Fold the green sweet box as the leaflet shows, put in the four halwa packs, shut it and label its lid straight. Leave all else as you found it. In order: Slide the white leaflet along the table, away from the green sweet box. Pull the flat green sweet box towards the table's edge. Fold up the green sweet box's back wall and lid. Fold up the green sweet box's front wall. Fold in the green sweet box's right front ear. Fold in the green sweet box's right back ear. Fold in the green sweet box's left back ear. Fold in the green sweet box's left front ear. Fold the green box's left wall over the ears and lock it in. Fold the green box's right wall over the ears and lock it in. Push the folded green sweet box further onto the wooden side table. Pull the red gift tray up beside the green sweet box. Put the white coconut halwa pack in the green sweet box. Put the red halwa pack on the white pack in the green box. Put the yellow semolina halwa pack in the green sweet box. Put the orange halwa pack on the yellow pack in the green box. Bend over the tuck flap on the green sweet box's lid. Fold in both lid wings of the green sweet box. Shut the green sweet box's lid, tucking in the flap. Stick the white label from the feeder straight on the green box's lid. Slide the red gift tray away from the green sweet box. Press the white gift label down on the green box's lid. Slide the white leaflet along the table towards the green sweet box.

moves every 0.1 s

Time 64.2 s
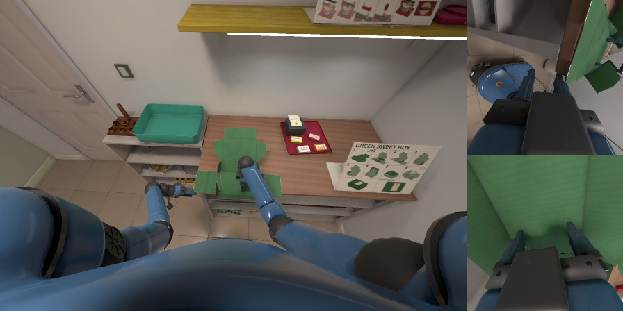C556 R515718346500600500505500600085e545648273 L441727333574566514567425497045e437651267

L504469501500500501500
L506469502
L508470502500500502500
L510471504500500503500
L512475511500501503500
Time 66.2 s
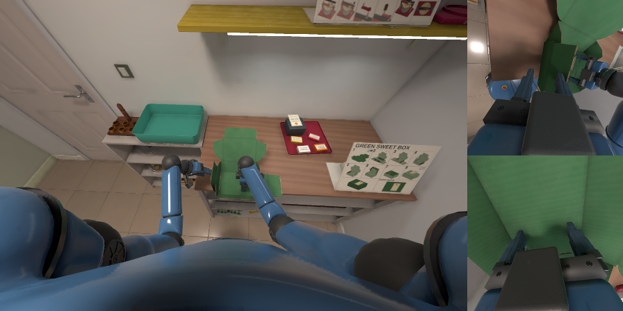C556 R515718346500600500505500600085e545648273 L463692349553582522584447496045e447653259

L473517503500500496500
L476519503499500497500
L480518503499500497500
L483515502500500498500
L490509502
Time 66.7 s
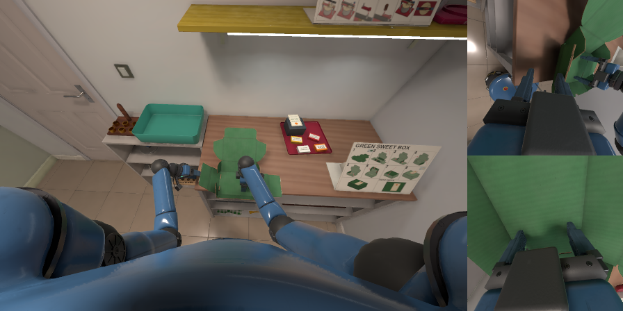C556 R515718346500600500505500600085e545648273 L451701349558578522581441496045e444652262

hold
hold
hold
R500487500500500500508
R501466500
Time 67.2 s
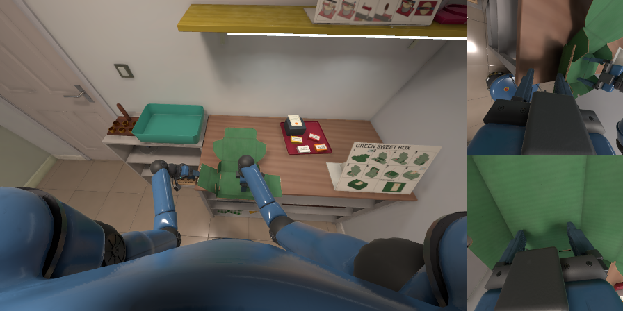C556 R515713345500600500505500600085e545648272 L450702349558579522581441496045e444652262

R508455500
R518459498
R526466497
R531474499498500500500
R534483508493500500500
